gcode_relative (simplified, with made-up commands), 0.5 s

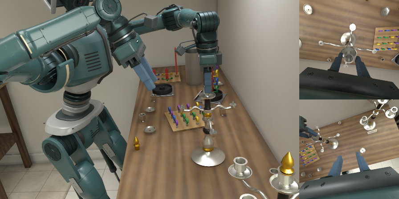R 433 -254 1183, 41 12 -90, 27 -96 0, 42. L 532 -25 1081, 0 1 -100, -27 96 1, 40. Base. Camera 708 -873 1439, -38 83 -41, 92 37 -10

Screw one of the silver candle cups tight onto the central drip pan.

T2 G91 G1 X0.7 Y-0.4 Z-0.1 A-0.3 B0.0 C57.7 S39.5
